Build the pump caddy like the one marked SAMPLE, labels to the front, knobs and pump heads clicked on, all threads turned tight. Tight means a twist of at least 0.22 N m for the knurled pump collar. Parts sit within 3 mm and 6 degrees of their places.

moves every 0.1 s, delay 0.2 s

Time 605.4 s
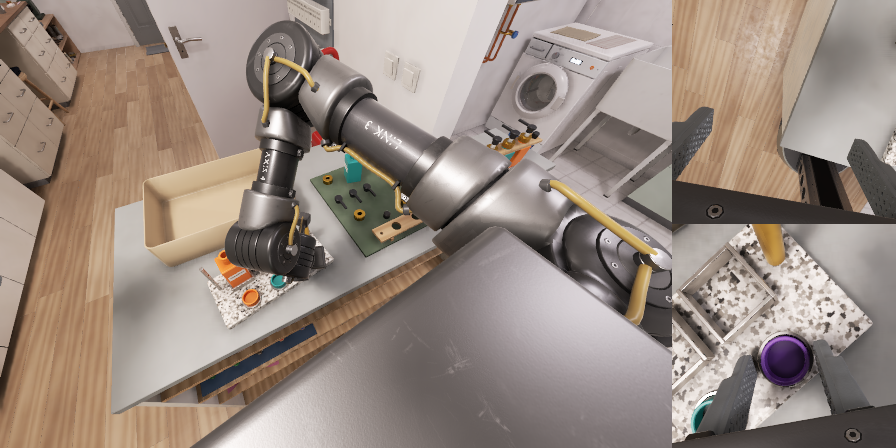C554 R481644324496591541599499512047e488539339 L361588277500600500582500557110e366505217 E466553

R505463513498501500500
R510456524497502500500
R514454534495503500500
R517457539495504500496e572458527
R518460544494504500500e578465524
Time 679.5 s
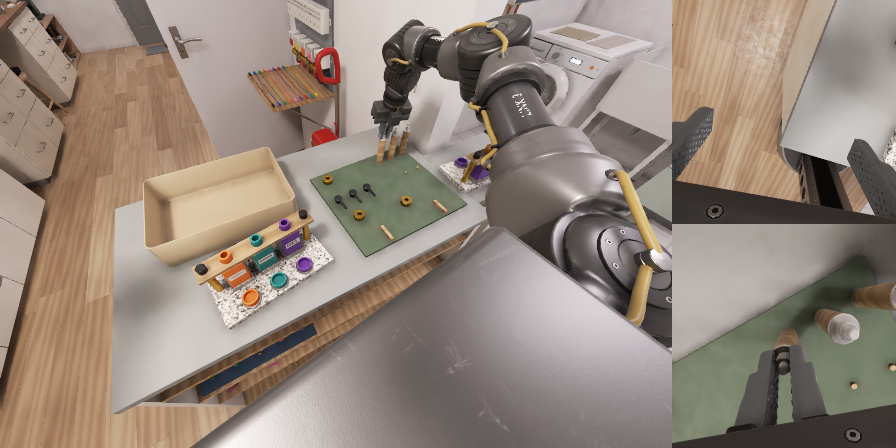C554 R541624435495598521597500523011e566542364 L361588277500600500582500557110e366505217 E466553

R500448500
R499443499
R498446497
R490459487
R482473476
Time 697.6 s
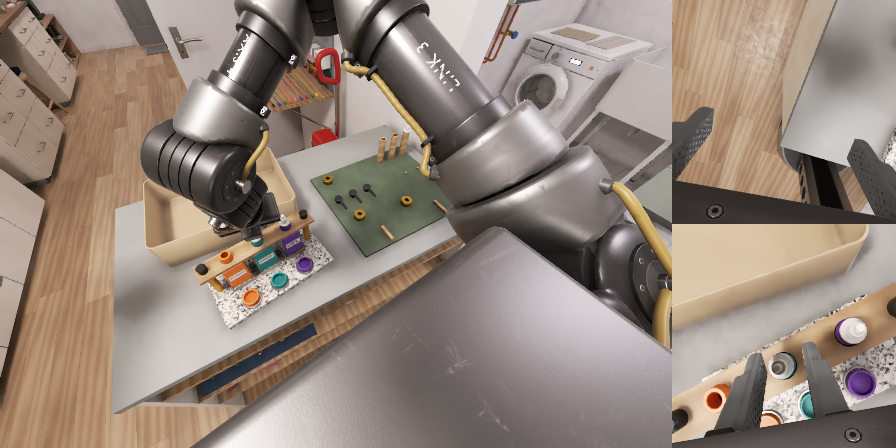C554 R458610331482589543593501537030e498508335 L361589277500600500582500557110e366505217 E466553

R541500546e556502531
R542500546500502500500e559506529
R541500545e562507526
R542499544500502500500
R542499545
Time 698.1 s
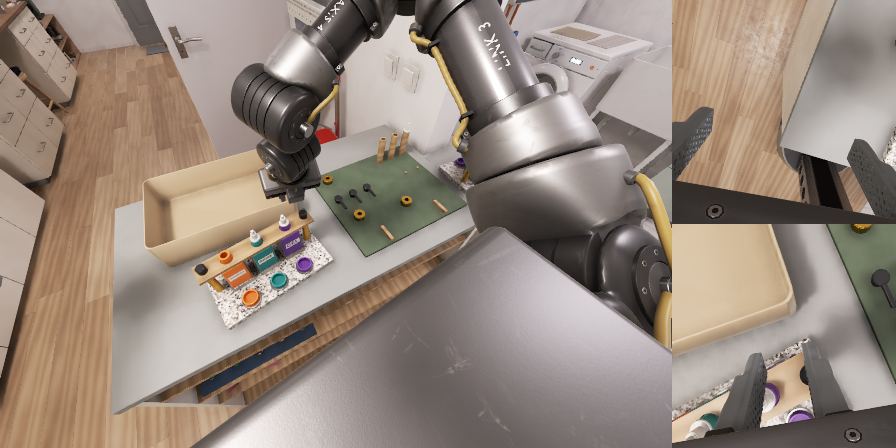C554 R477608352484589542594501535030e523507349 L361589277500600500582500557110e366505216 E466553

R542500545499502499500e566518515
R541500545e565524512
R541500545499502499500e562523507
R541500545e555517501
R541500545500502500500e553521499
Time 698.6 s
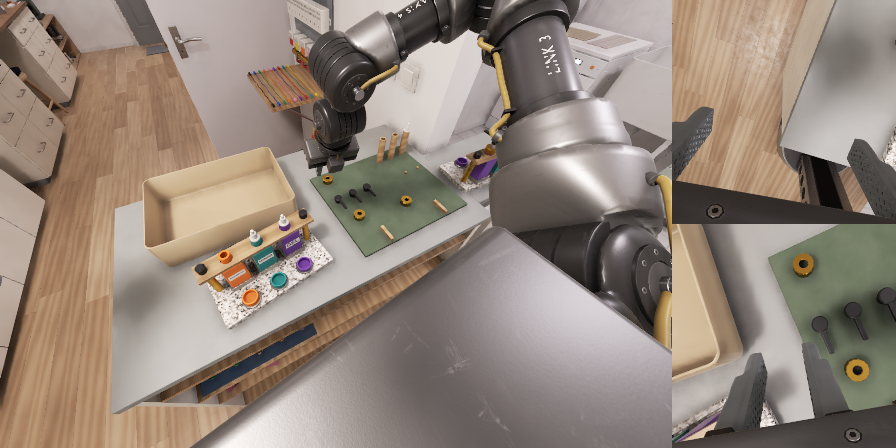C554 R496607374485590541595501532030e555514358 L361588277500600500582500557110e366504216 E466553

R541499545e550524497
R542500544500502500500e544523495
R542500545500502499500
R541500545
R541499545500502499500e526519495
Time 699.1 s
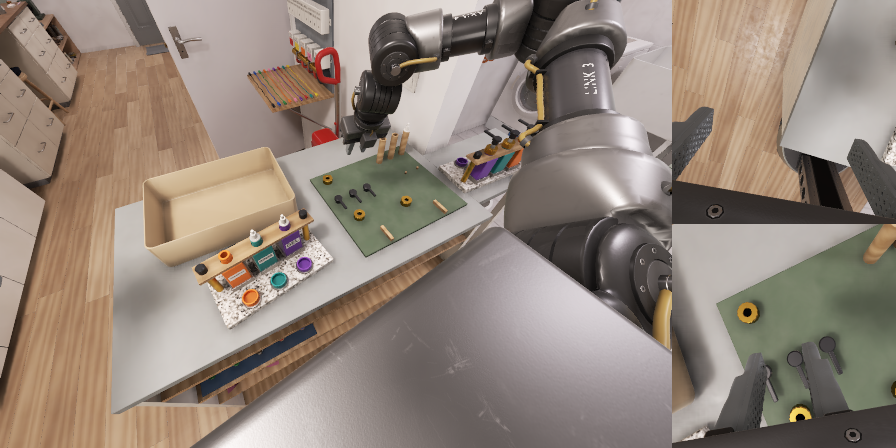C554 R516607396487590541595501530030e580525358 L361588277500600500582500557110e366504217 E466553

R541499545e520517496
R542500545500502500500e515511496
R542500545500502500500
R541499545
R540499545500502499500e498511503
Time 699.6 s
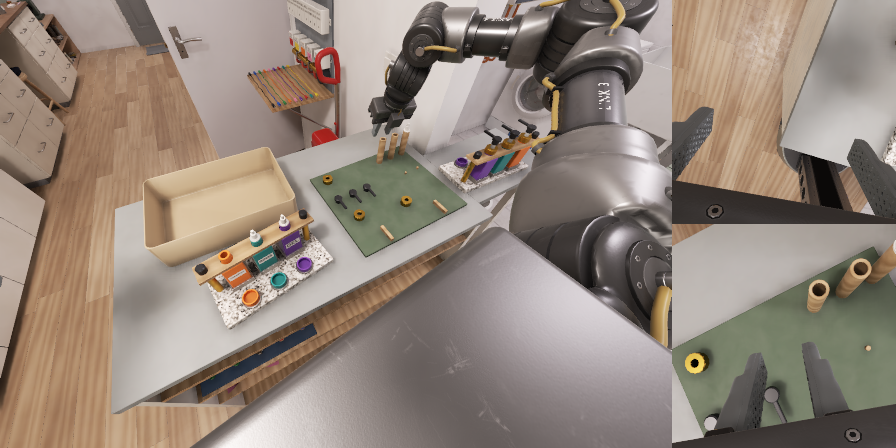C554 R536608418488591540596500527030e592532355 L361588277500600500582500557110e366505217 E466553

R540500545e491508506
R540500544500502499500e485507508
R537499541e478505511
R532501536500501500500e473506512
R521505524500501500500
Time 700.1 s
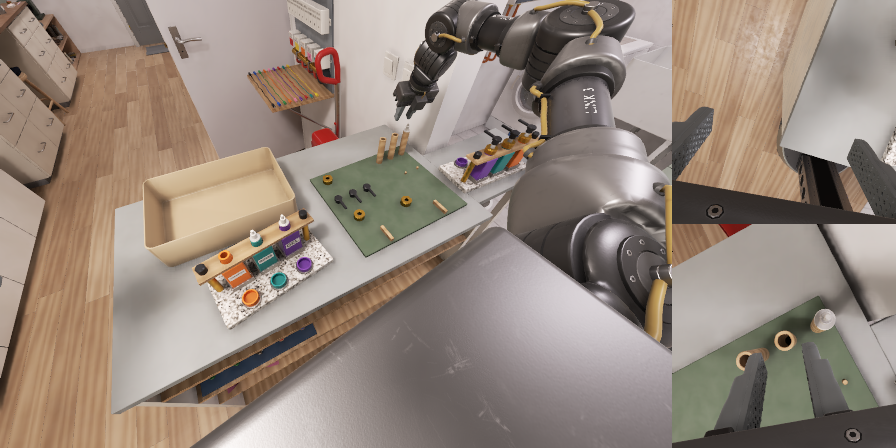C554 R556608440490591540597500524030e590536357 L361588277500600500582500557110e366505217 E466553

R511509513
R503508505
hold
hold
hold
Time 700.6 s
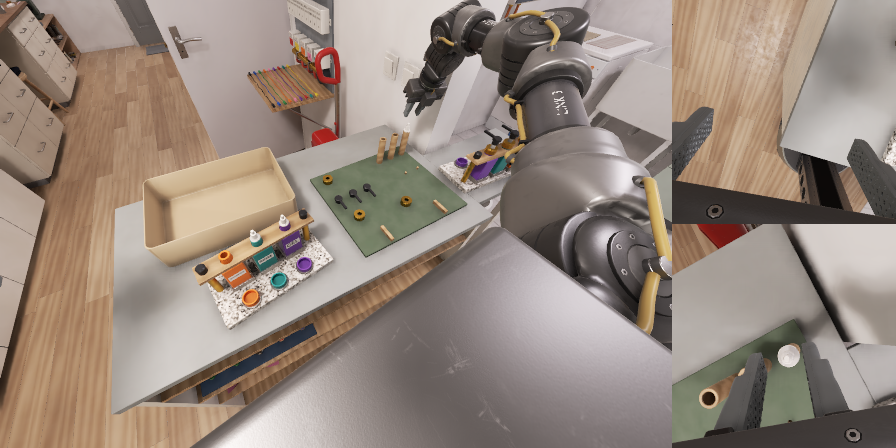C554 R564610449490591539597500524030e581539360 L361588277500600500582500557110e366505217 E466553

hold
hold
R499499500
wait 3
R499508499
R499517499
R500526499
R500529500
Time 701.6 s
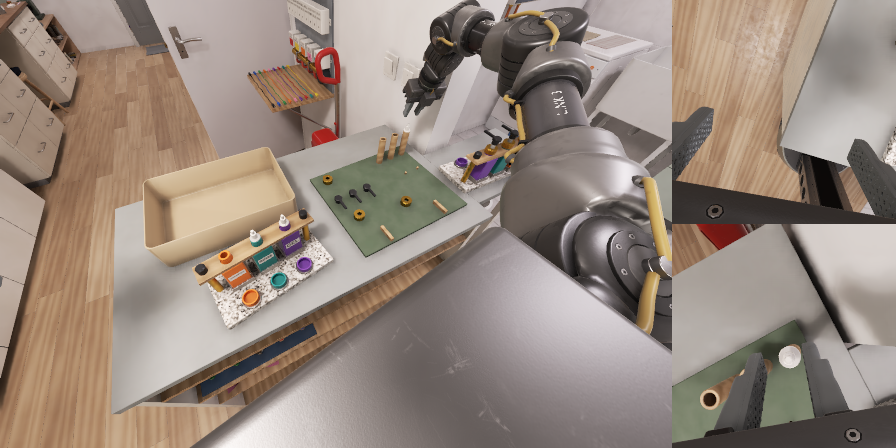C554 R564611449491591540597500523030e581539361 L361588277500600500582500557110e366505217 E466553

R500525500
R500518500
hold
R500503499
hold
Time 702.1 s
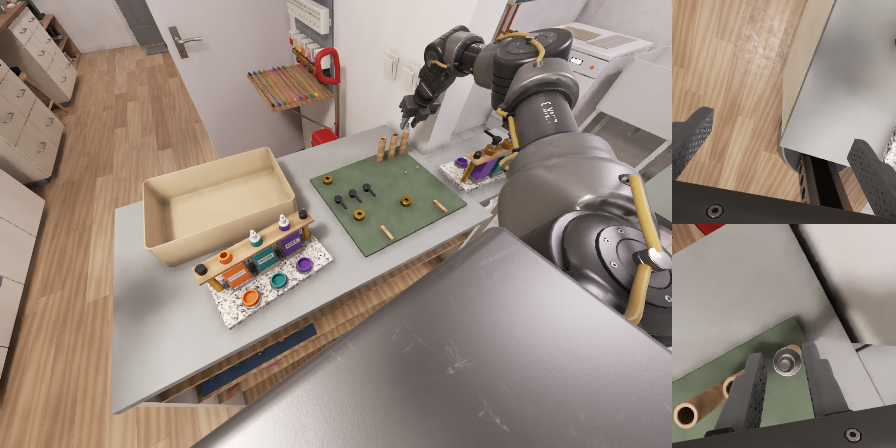C554 R563623448491591539597500523030e581545361 L361588277500600500582500557110e366505216 E466553

R500500500501500500470
hold
R500499500500500500500
R500501500
R500499500
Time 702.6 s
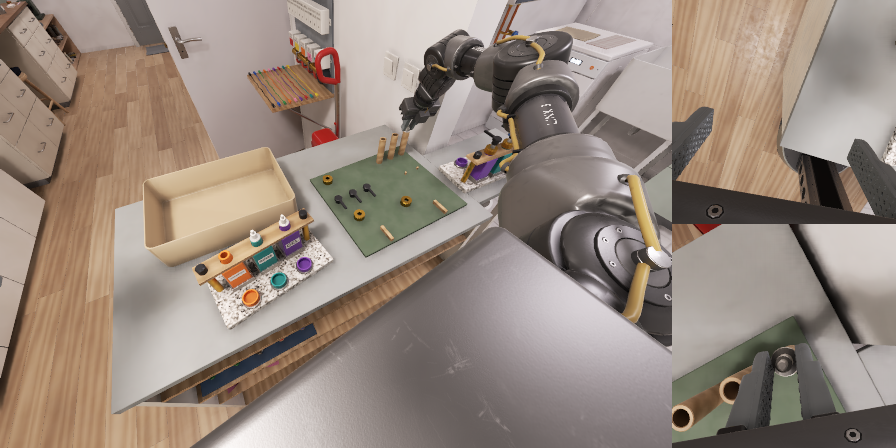C554 R563623449491591540597500523012e582546361 L361588277500600500582500557110e366505217 E466553

R500490500
R500477500
R500460500
R500448500
R500442499
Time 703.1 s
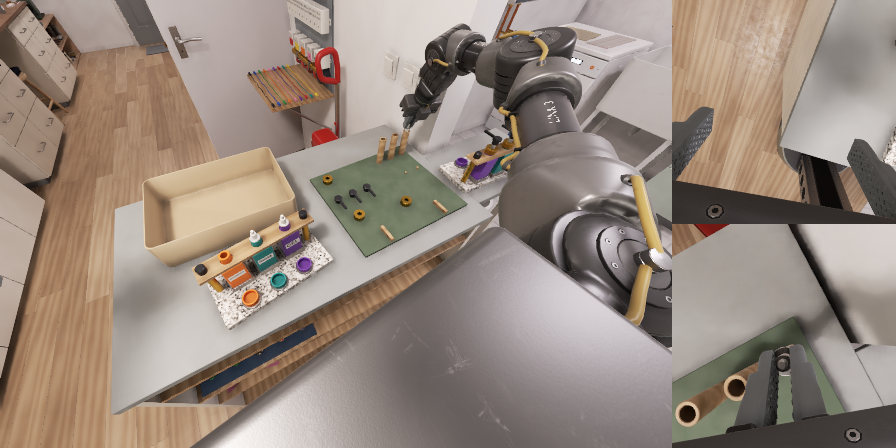C554 R563620448491591540597500523011e582544361 L361588277500600500582500557110e366505216 E466553

R497445497
R488459488
R478473477500499500500
R468486466
R463493459500498500500
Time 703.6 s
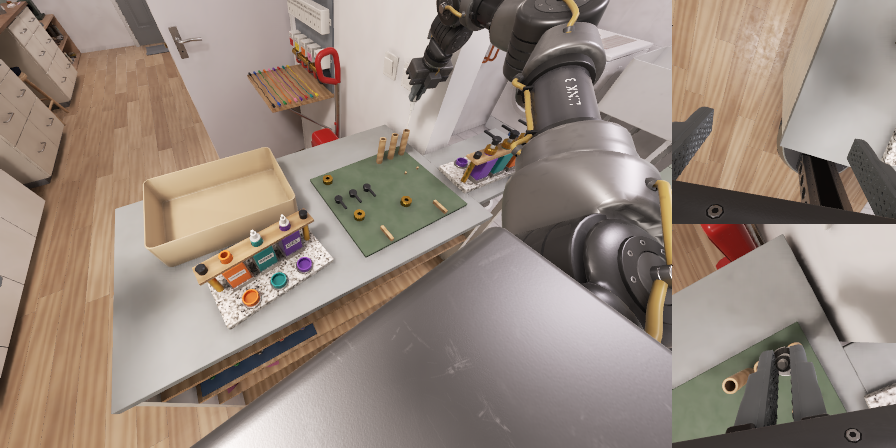C554 R562595447491591540597500523011e581531359 L361589277500600500582500557110e366505217 E466553

R459496456
R458497456499498500500
R456497456e502493497
R457497456499498500500e497489498
R457497455e492485499
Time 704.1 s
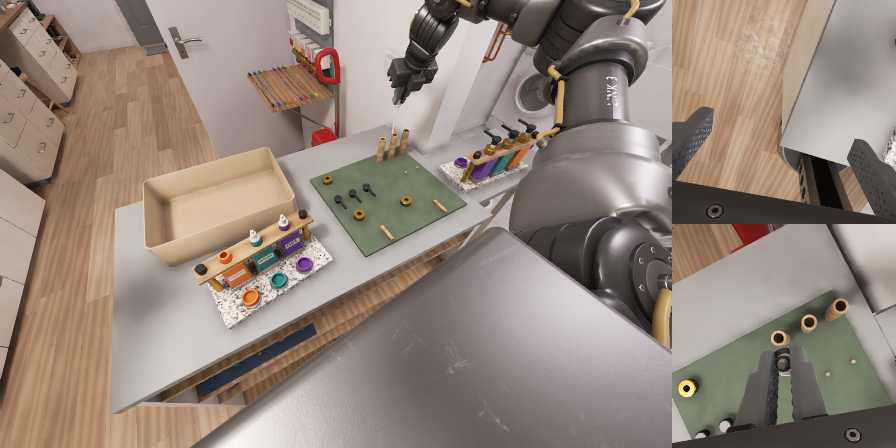C554 R544591428490591540597499526011e590529355 L361588277500600500582500557110e366505217 E466553

R458497454499498501500e487481499
R457497454e482479500
R457497455e477478501
R457497456499499500500e471476501
R457497456499498500500e468477501
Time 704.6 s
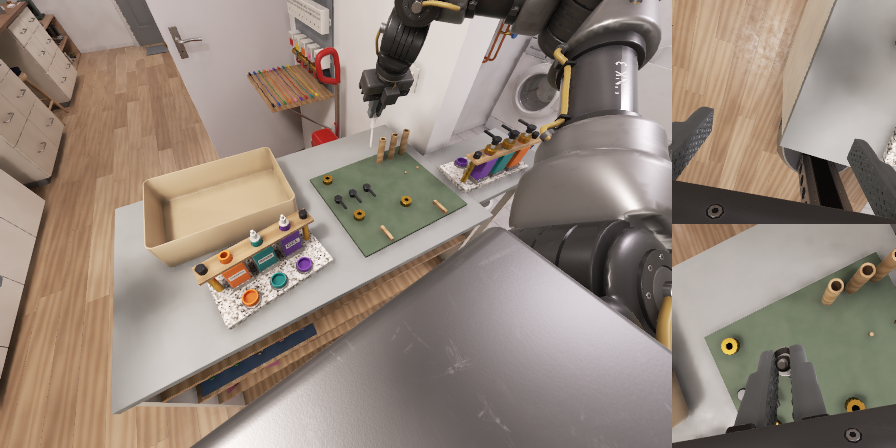C554 R524589407489591540596500528011e587521354 L361588277500600500582500557110e366505217 E466553

R458496455
R458495455499498500500e461477498
R458495456e457472494
R459494457500498500500e455473492
R459493456e454477492
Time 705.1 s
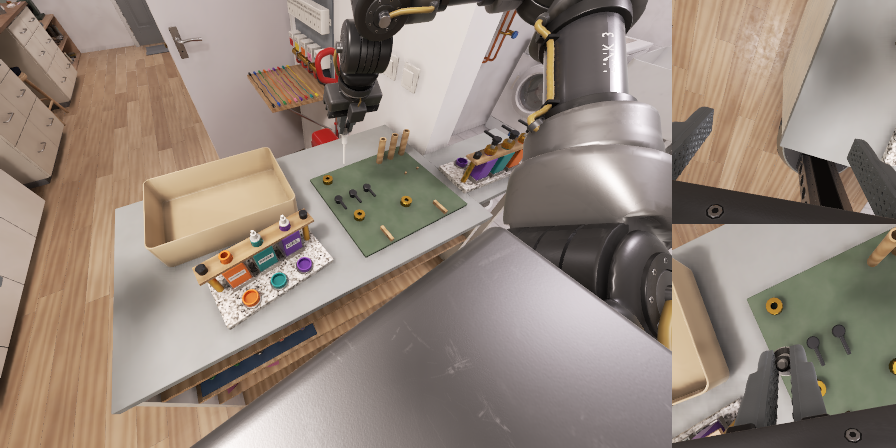C554 R504587385488591539595500530011e571510354 L361589277500600500582500557110e366505217 E466553

R458493456e452479489
R458493456499499500500e450473481
R458493456499498500500e450474477
R459493456e451479478
R459495456500498500500e451487479
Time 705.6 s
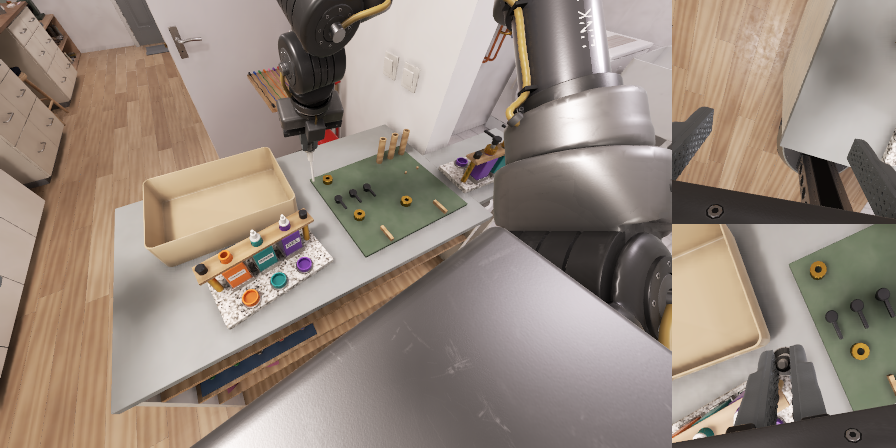C554 R484584364487591539595500532011e548498348 L361588277500600500582500557110e366504217 E466553

R459498456e450491478
R458500456500498500500e450494475
R458501456e451496474
R458502456500498501500e452498472
R458503456e454500470
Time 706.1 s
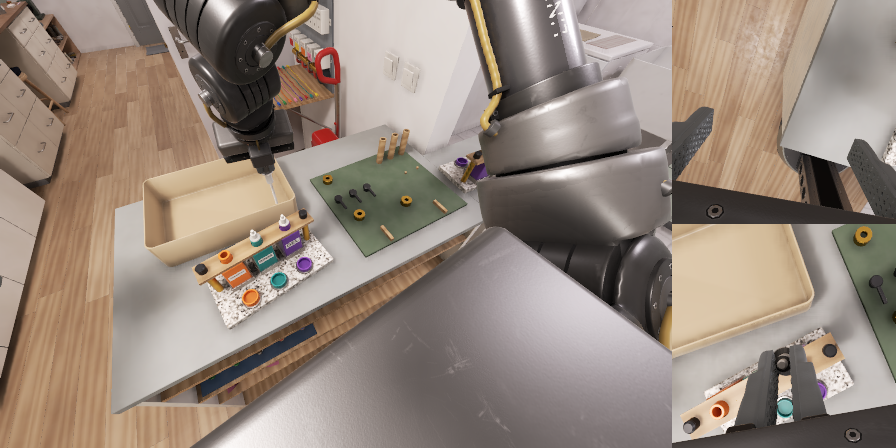C554 R464582342487591539594499535011e523491337 L361588277500600500582500557110e366504217 E466553

R460504458500498500500e456503469
R464508462e460507472
R470513469e466510477
R481519480e475513487
R491520491e484513496
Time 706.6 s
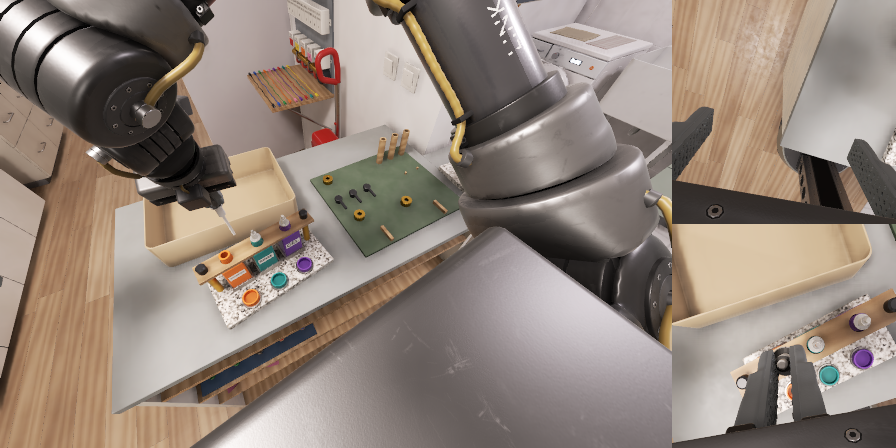C554 R445584322486591539593499537011e501492322 L361589277500600500582500557110e366505217 E466553

R499514498e493508502
Re498503502
R501501500
hold
hold
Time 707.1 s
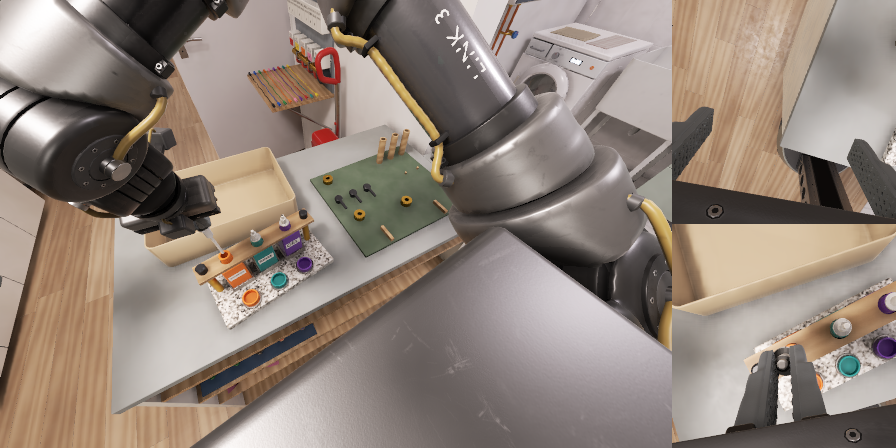C554 R439591316485591538593499537011e493496319 L361588277500600500582500557110e366505216 E466553

R500501500
R500502501
R501503501
R501503501
R501504500
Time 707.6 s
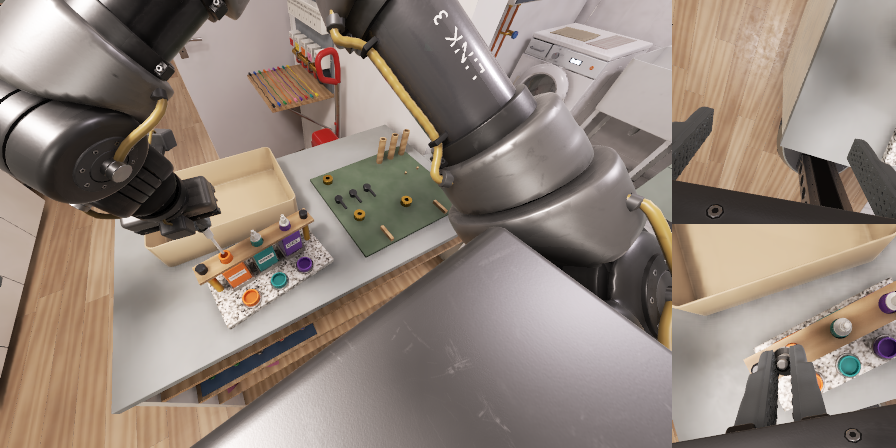C554 R439592316485591538593499537011e493497319 L361589277500600500582500557110e366505217 E466553

R500505500
R500506499
R500507500
R500505500
hold
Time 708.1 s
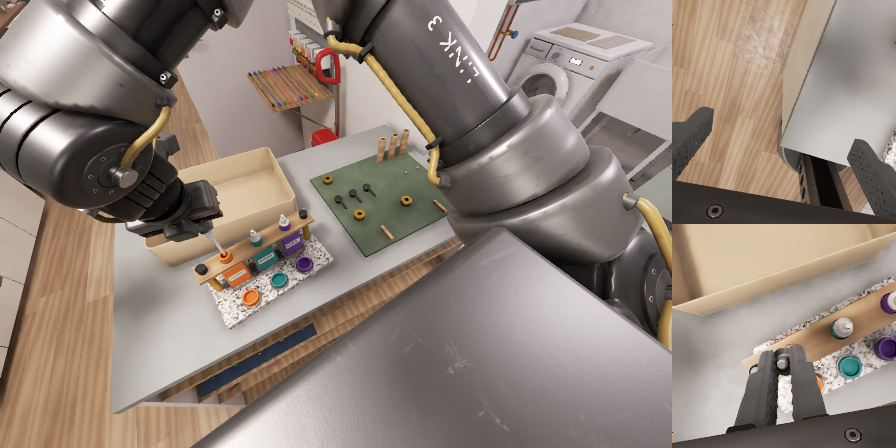C554 R439594316485591538593499537011e492498319 L361588277500600500582500557110e366505217 E466553

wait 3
R501500500
hold
R502500500
hold
hold
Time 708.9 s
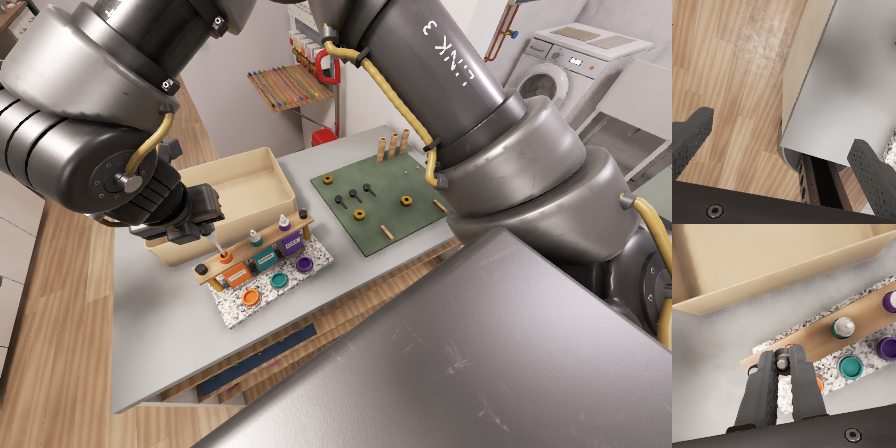C554 R439595316485591538593499537011e491499320 L361588277500600500582500557110e366505217 E466553

hold
R500510500
R499522500
R499533500
R499536501
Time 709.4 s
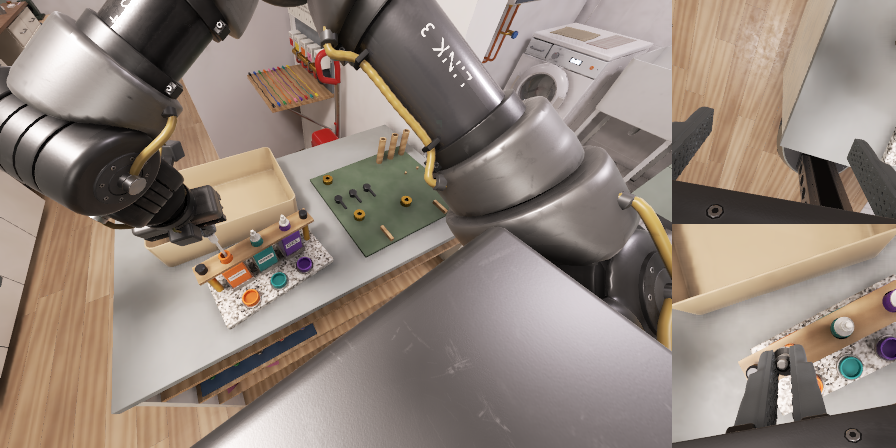C554 R440597317485591538593499537011e491499320 L361588277500600500582500557110e366505217 E466553

R500530500
R500522500e492514502
R501516499e494509500
R501515499e495509501
R500514499e495510502
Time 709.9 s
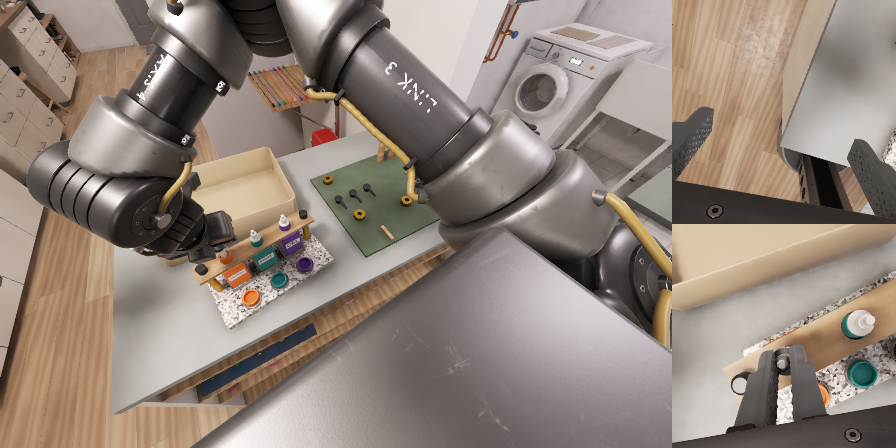C554 R439611317485591538593499537011e485509322 L361589277500600500582500557110e366505217 E466553

R500513500500500500512e496509502
R500508501e498505501
Re500502501
hold
R501498500
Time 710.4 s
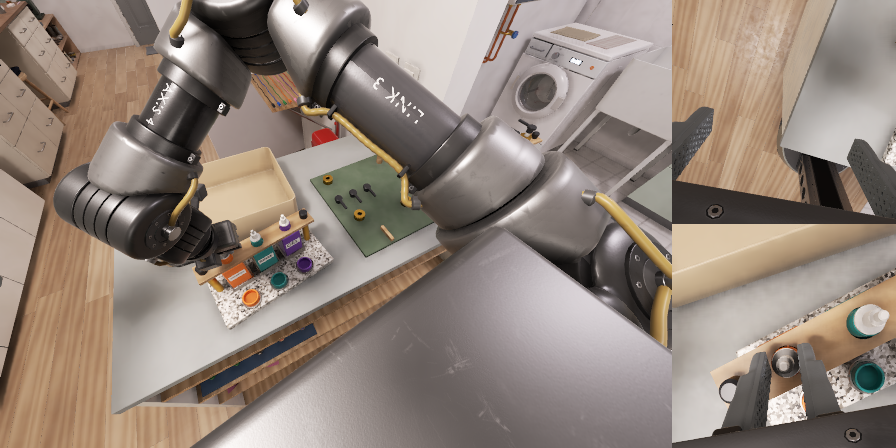C554 R439617317485591538593499537023e483514322 L361589277500600500582500557110e366504217 E466553

R501489500
R504479503499500500528
R517473511497499500500
R532474519495498499500
R543479527494498498500e550479534
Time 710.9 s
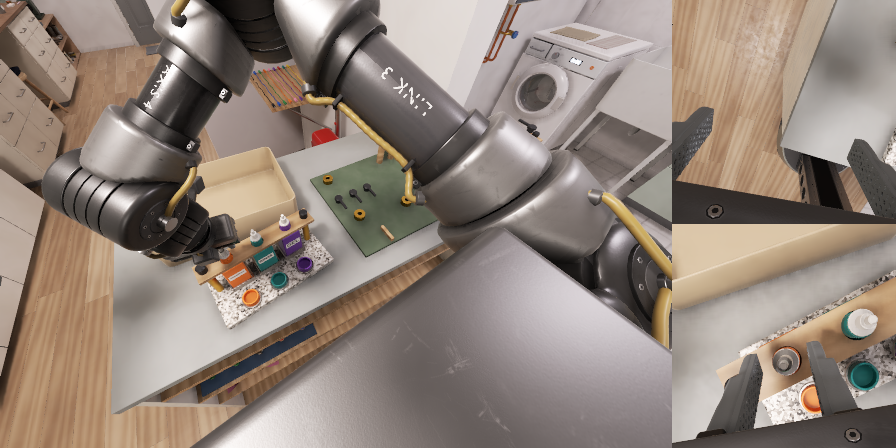C554 R441612317485591538593499537045e485511322 L361588277500600500582500557110e366504217 E466553

R548486531493498497500e554484536
R550493533493498497500
R550499532493498496500
R551504532493498496500
R550509531493498496500
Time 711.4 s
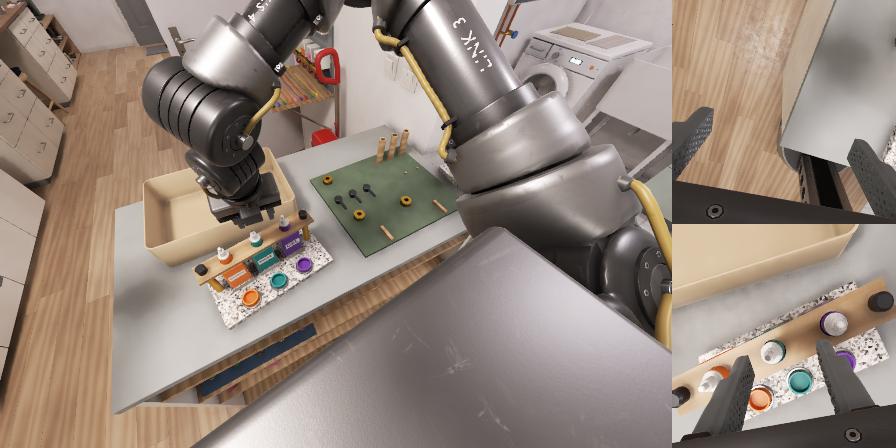C554 R461605331487595527591501541051e508503339 L361589277500600500582500557110e366505217 E466553

R550514531493498497500e558515527
R549519531493498497500e556518523
R547522530494498497500e553521520
R546525529494498497500e552530520
R544527528494498497500e551536518
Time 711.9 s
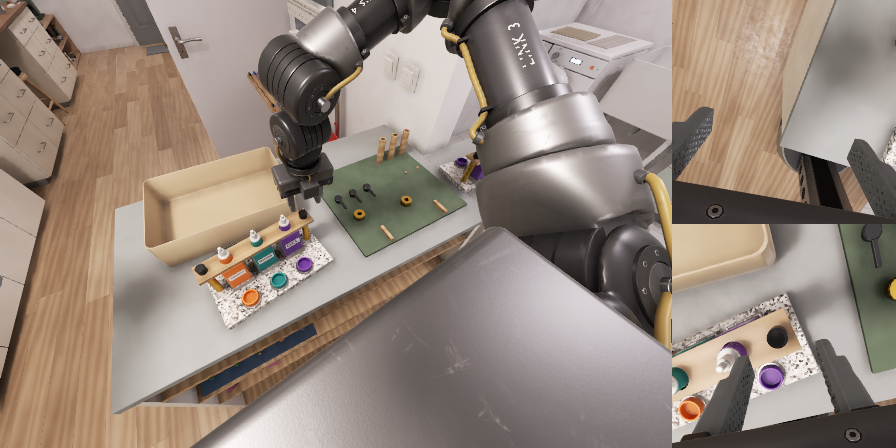C554 R485610346492598515590500544051e536509354 L361588277500600500582500557110e366505217 E466553

R544531528494499497500e548538514
R543533527495499497500e543539510
R542534526495498497500e540538507
R540533525495498497500
R536532522495498497500e529533502
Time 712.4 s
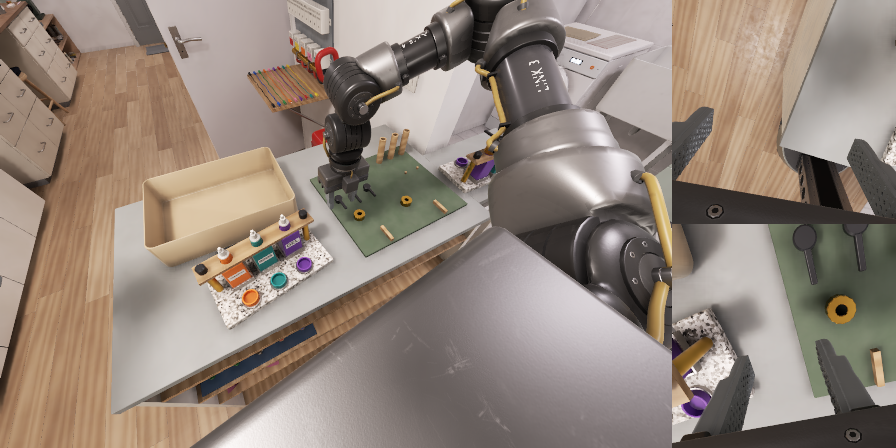C554 R506625360496600505589501546051e560525361 L361588277500600500582500557110e366505216 E466553

R524527515e518527501
R513522508499500499500
R504512503
R501504501
hold
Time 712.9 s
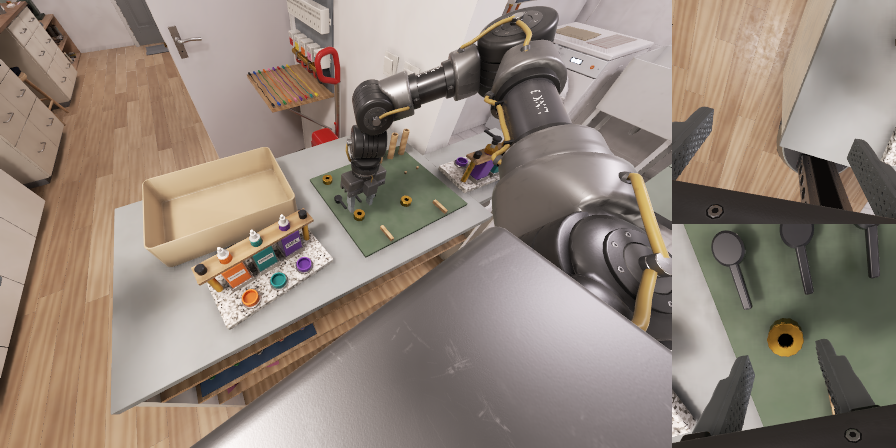C554 R519638368500600499588501548051e572539363 L361588277500600500582500557110e366504216 E466553

hold
hold
R500507500
R499514500
R500520500
R500521500
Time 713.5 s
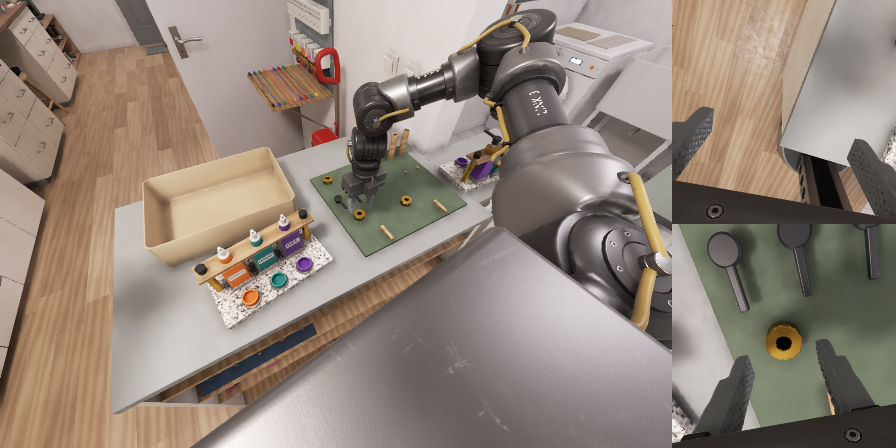C554 R519639368500600500588500548051e572540363 L361588277500600500582500557110e366504217 E466553

R501519500
R500515500
hold
R500503500
hold
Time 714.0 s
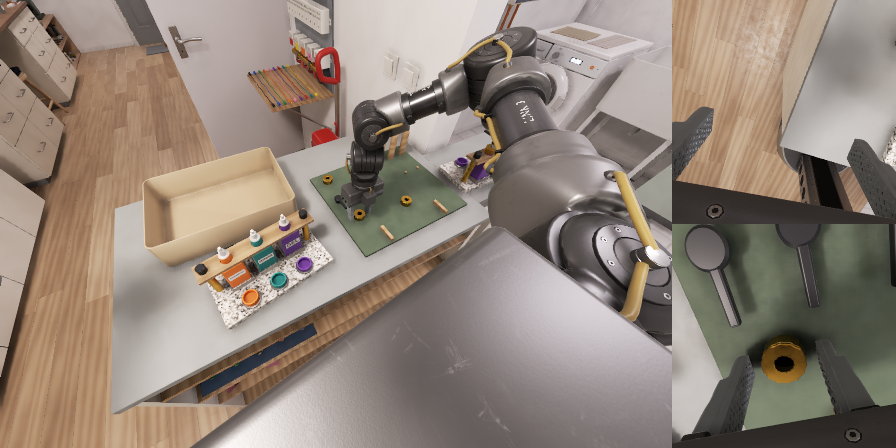C554 R519648368500600500588500548051e571546364 L361588277500600500582500557110e366504217 E466553

R500500500500500500474
hold
hold
hold
hold
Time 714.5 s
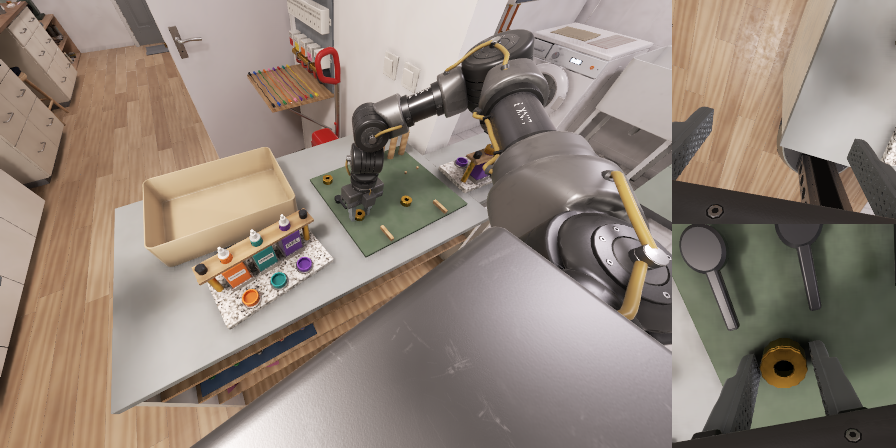C554 R519649368500600500588500548035e570547364 L361588277500600500582500557110e366504217 E466553

hold
R499495499
R499486499500500500490
R492476495500497500500
R481469488500492500500
R470464482500488500500
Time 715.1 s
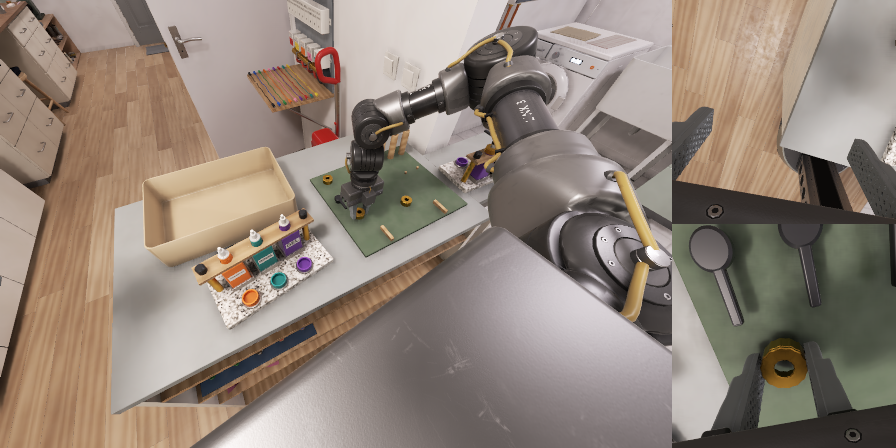C554 R519646368500600500588500548033e571545364 L361588277500600500582500557110e366504216 E466553

R466461479500487499500
R465460479500487499500
R465460479500486500500
R465461479499486500500
R464462478499486500500
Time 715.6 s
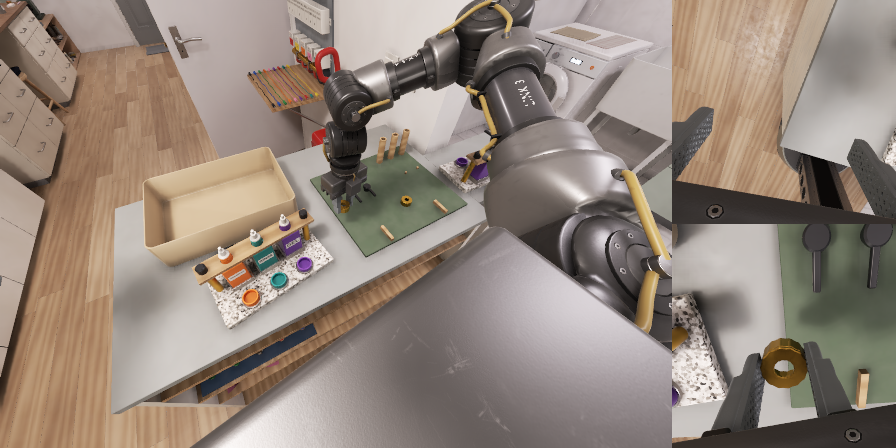C554 R504628359500600500577500564033e561535364 L361588277500600500582500557110e366504217 E466553

R462466477500485500500
R460470475500484500500e460474490
R457473474500483500500e457468485
R456477474500484500500e454469481
R460482476500485500500
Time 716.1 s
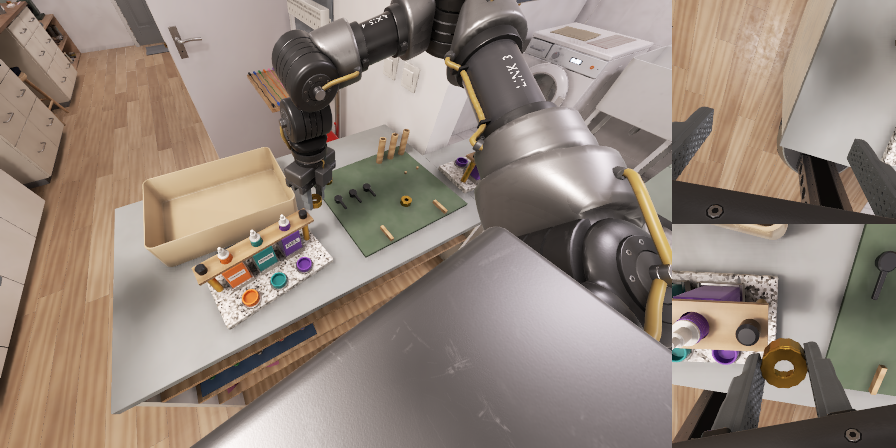C554 R486612348500600500558500582033e544523361 L361588277500600500582500557110e366505217 E466553

R467488479500487500500
R477497486499491501500
R489508494499495500500
R497512499
hold
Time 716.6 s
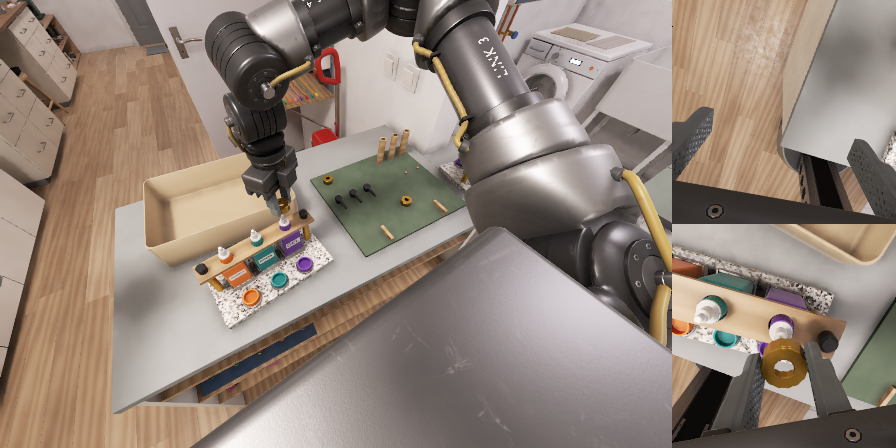C554 R470606338500600500539500592033e526514354 L361589277500600500582500557110e366505217 E466553

hold
hold
R500500499
hold
hold
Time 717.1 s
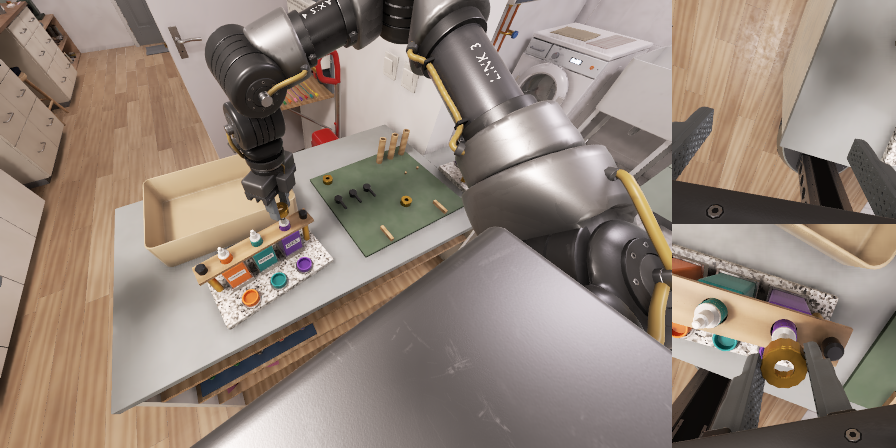C554 R470608338501600500538500592033e524516354 L361588277500600500582500557110e366505217 E466553

hold
R500501500
hold
R500500500
hold
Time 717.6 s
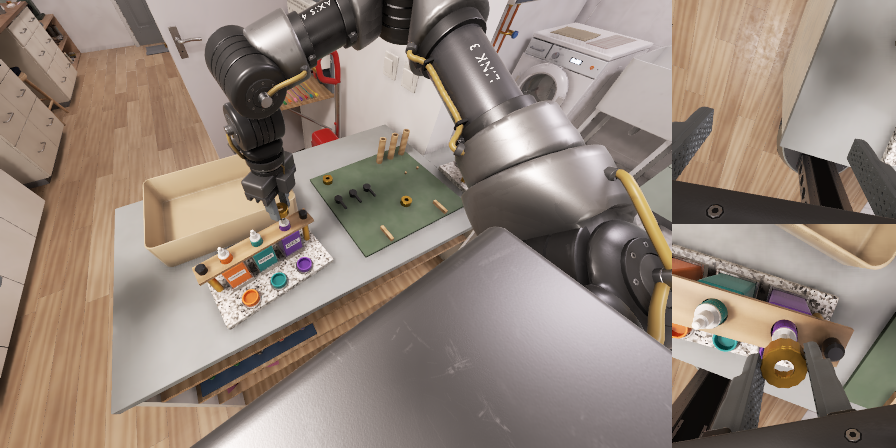C554 R470609338501600499539500592033e524516354 L361588277500600500582500557110e366505217 E466553

hold
R500504501501500501500
R500510501
R500515501
R500517500
R500517500
R500515499
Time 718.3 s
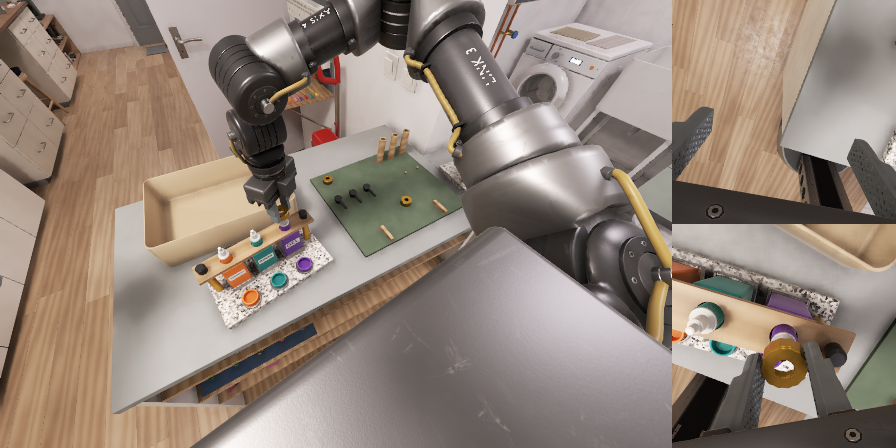C554 R470612338500600500539500592033e524518355 L361588277500600500582500557110e366505217 E466553

R500511500
R500508500500504500500
R500504500500521500500
R500502500500541500500e501504502
R501502500500553501500
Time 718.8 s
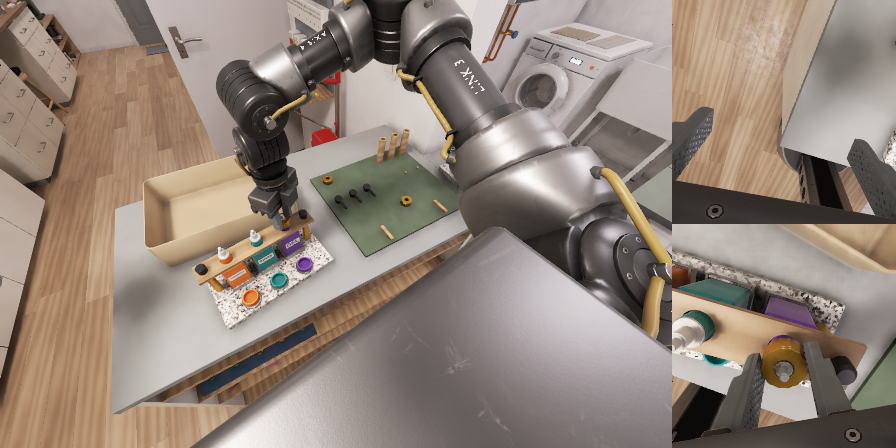C554 R470619338500600500540500592033e522523356 L361588277500600500582500557110e366505217 E466553

R501502500500556500500
R500502500500557500500
R500502500500557500500e500506502
R500502500500558500500e498499499
R500502499500558500500e498495498
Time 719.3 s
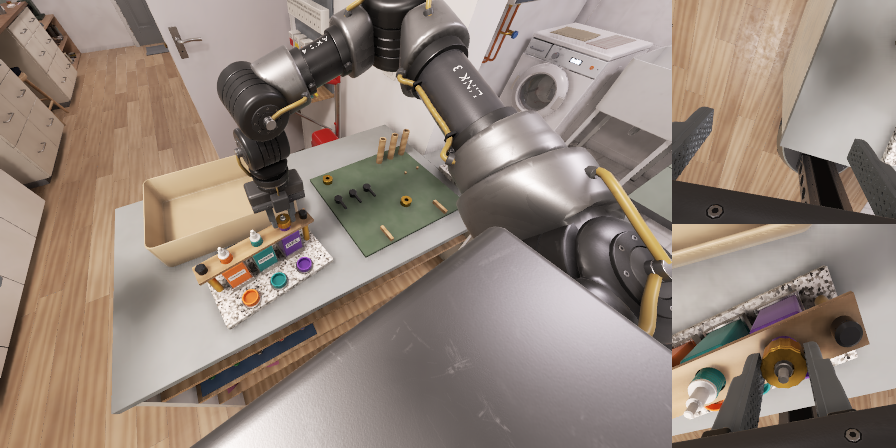C554 R470619338500600501594500535033e523526357 L361588277500600500582500557110e366505217 E466553

R500502499500558500500
R500502500500557500500
R500502500499558500500e500504501
R500502500499558500500e500496499
R500501500500558500500
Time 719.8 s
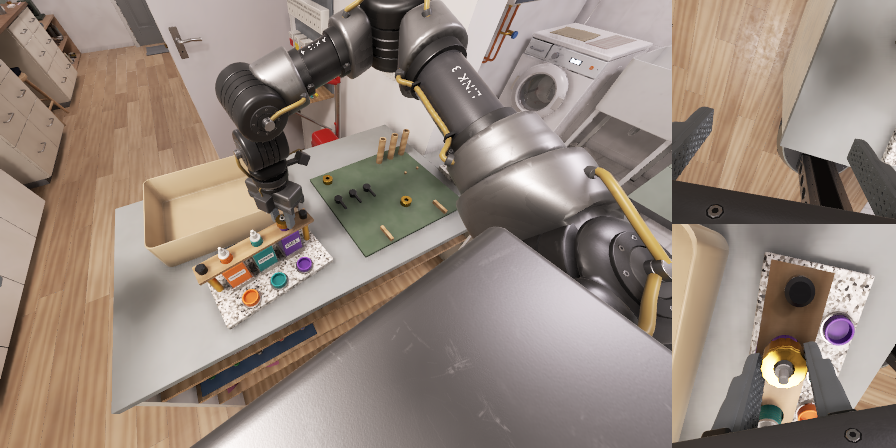C554 R470619338500600501583500445033e522526357 L361588277500600500582500557110e366505217 E466553

R500501500500557500500e501502501
R500501500500557500500
R500501500499557500500
R500501500500558501500e501502501
R500501500500554501500e501495499
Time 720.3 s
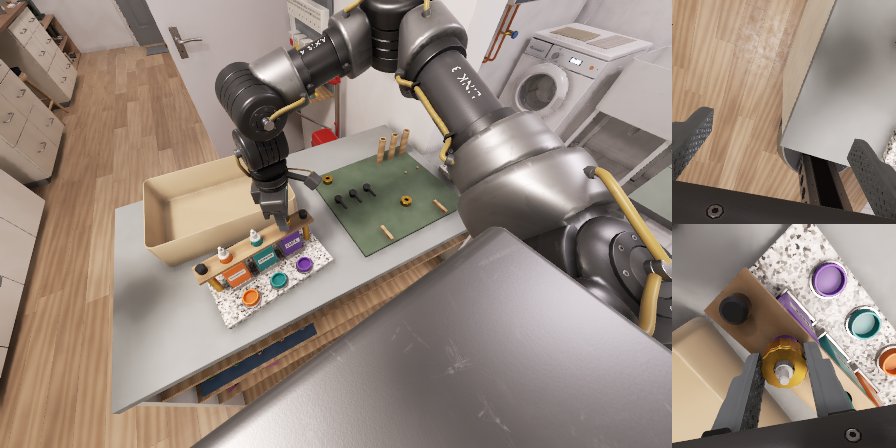C554 R470619338501600500504500400033e522526357 L361588277500600500582500557110e366505217 E466553

R500501500500536501500
R500501500500516500500
hold
hold
hold
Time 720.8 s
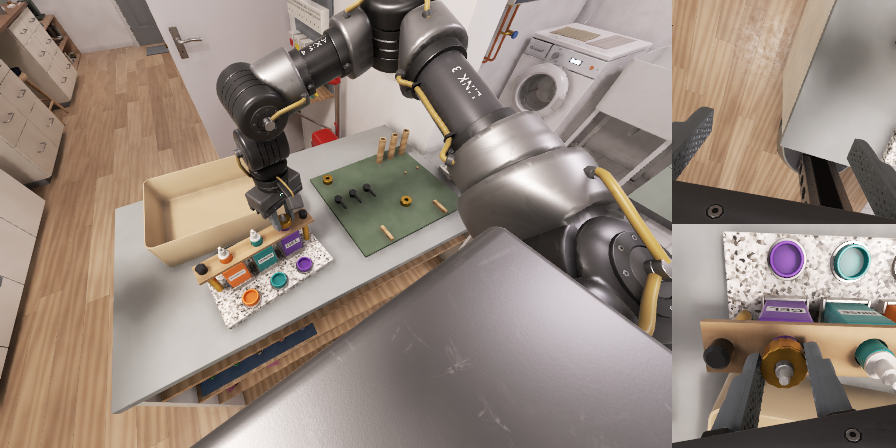C554 R470619338501600500438500421033e523526357 L361588277500600500582500557110e366505217 E466553

R500501500499499501510
R500501500499496501509
R500501500500477501500
R500501500500456501500e500493498
R500500500500443500500
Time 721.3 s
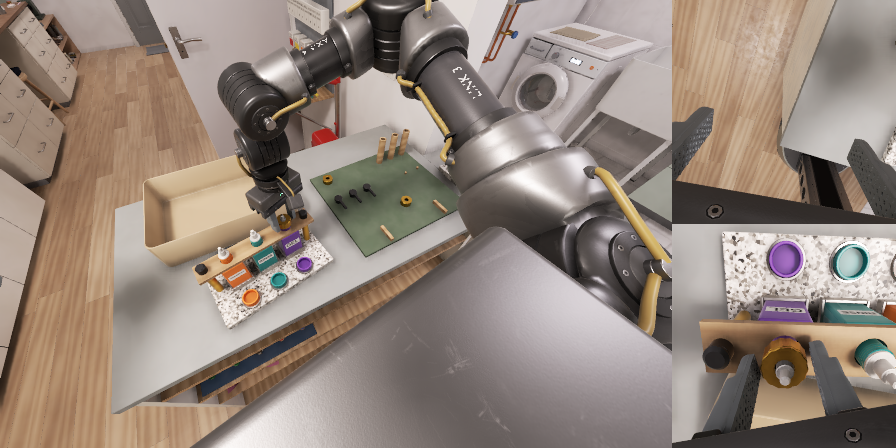C554 R470619338500600499441500419043e523526357 L361588277500600500582500557110e366505217 E466553

R500499500500440500500
R500499500500439500500
R500499500500439500500e498490496
R500500500500438500500
R500500500500439500500
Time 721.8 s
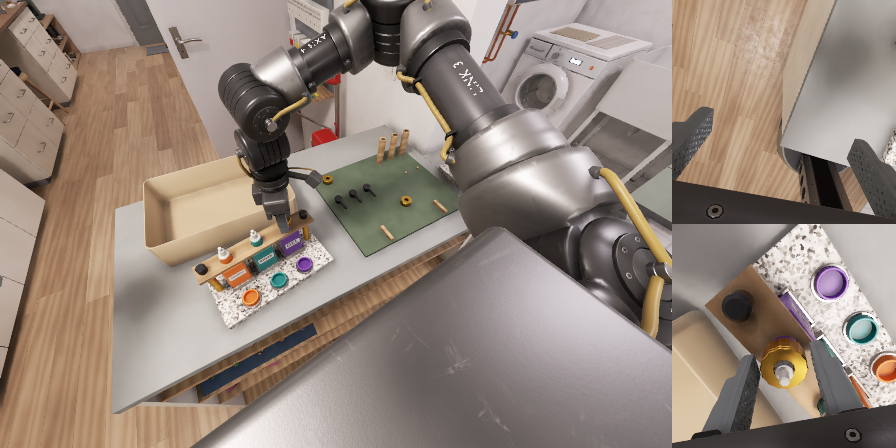C554 R470619338500600499531499405042e523524356 L361589277500600500582500557110e366505217 E466553

R500500500500439500500e496491495
R500500500500439500500
R500500500500438500500
R500500500500438500500e497491495
R500500500500439500500
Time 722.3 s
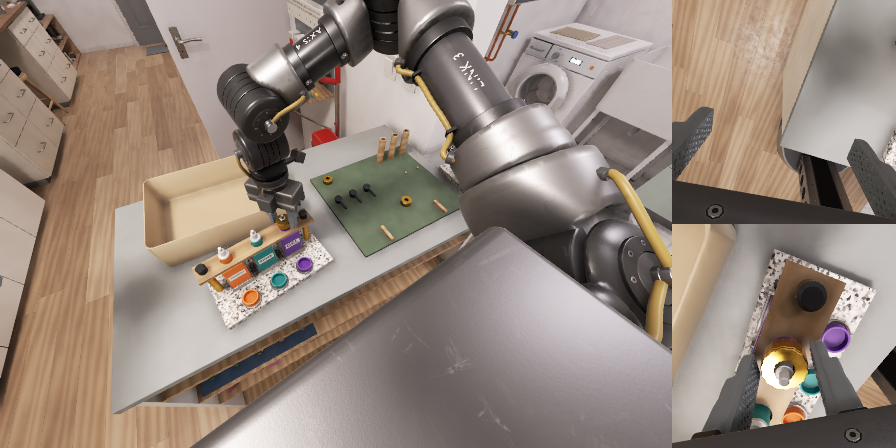C554 R470619338501600500597499477042e521519354 L361588277500600500582500557110e366505217 E466553

R500499500500440500500
R500499499500439500500e497491495
R501500500500439501500
R500500500500439501500
R500500500500439500500e501501501
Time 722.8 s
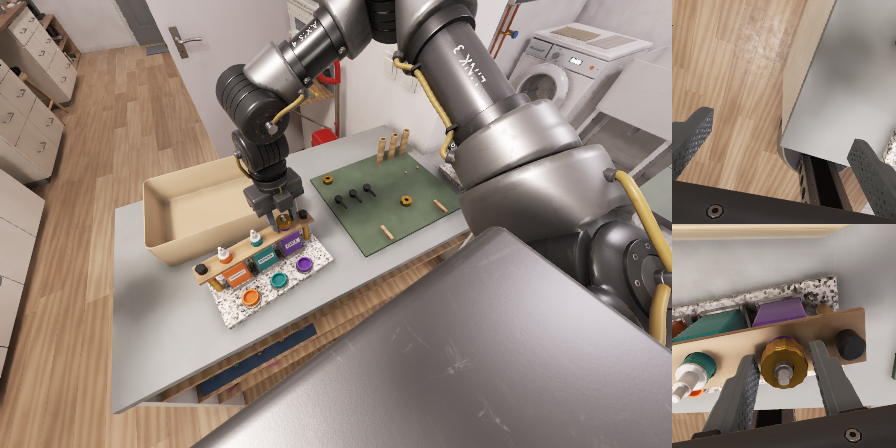C554 R470619338501600501571499571042e519515352 L361588277500600500582500557110e366505217 E466553

R500500500500439500500
R500500500500439500500
R500500501500439500500e502502502
R500500500500438500500
R500500500500439500500
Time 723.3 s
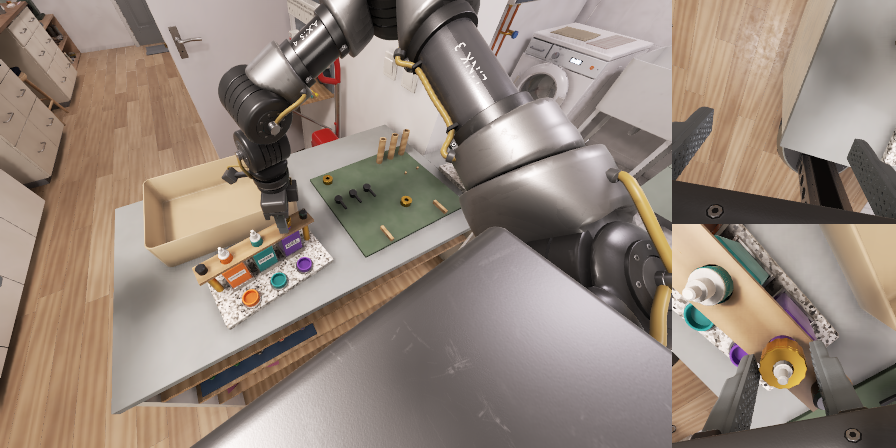C554 R470619338500600501477499597042e519514351 L361589277500600500582500557110e366505217 E466553

R500500500500439500500e501499500
R500500500500439500500e501502501
R500500500500438500500
R500499500500439500500
R500499500500443500500
